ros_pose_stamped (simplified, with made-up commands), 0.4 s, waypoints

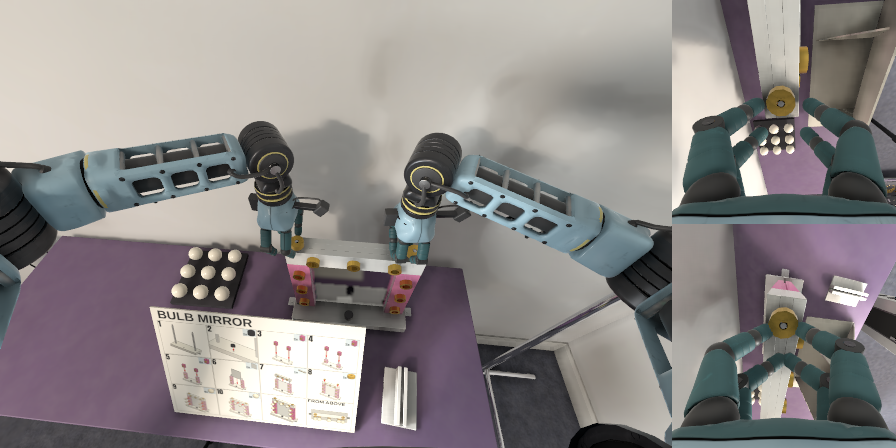R 436 -148 1059, 0 1 -100, -100 0 0, 19, tips 17 -18 130, 19 18 131, -19 5 126, -19 -5 126. L 470 87 1061, -1 0 -100, -98 20 1, 39, tips 19 27 131, 19 -28 131, -19 -27 131, -19 27 131. Base. Head -2 52. Camera 130 -1 1546, 61 -3 -79, -4 -100 0
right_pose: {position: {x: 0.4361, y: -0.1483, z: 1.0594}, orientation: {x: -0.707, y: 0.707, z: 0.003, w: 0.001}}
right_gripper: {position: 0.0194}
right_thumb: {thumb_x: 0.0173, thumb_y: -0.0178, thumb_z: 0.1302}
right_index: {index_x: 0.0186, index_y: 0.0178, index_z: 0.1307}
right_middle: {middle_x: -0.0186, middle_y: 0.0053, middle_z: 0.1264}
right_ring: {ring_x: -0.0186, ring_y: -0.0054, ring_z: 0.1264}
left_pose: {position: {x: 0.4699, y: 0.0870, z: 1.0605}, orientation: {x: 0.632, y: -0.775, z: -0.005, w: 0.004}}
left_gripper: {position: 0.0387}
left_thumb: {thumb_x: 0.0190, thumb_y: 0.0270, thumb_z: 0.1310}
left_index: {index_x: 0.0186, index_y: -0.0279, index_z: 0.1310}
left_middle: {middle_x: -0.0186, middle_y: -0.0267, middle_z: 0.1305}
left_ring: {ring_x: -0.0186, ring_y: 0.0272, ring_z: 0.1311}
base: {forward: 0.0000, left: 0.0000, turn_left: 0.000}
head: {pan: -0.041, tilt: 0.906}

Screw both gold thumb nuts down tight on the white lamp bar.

right_pose: {position: {x: 0.4359, y: -0.1523, z: 1.0594}, orientation: {x: -0.711, y: 0.703, z: 0.001, w: 0.000}}
right_gripper: {position: 0.0377}
right_thumb: {thumb_x: 0.0180, thumb_y: -0.0291, thumb_z: 0.1305}
right_index: {index_x: 0.0186, index_y: 0.0289, index_z: 0.1310}
right_middle: {middle_x: -0.0186, middle_y: 0.0222, middle_z: 0.1299}
right_ring: {ring_x: -0.0186, ring_y: -0.0222, ring_z: 0.1299}
left_pose: {position: {x: 0.4698, y: 0.0850, z: 1.0605}, orientation: {x: 0.634, y: -0.773, z: -0.005, w: 0.003}}
left_gripper: {position: 0.0384}
left_thumb: {thumb_x: 0.0190, thumb_y: 0.0279, thumb_z: 0.1310}
left_index: {index_x: 0.0186, index_y: -0.0278, index_z: 0.1310}
left_middle: {middle_x: -0.0186, middle_y: -0.0270, middle_z: 0.1306}
left_ring: {ring_x: -0.0186, ring_y: 0.0274, ring_z: 0.1312}
base: {forward: -0.0003, left: 0.0000, turn_left: 0.000}
head: {pan: -0.037, tilt: 0.906}
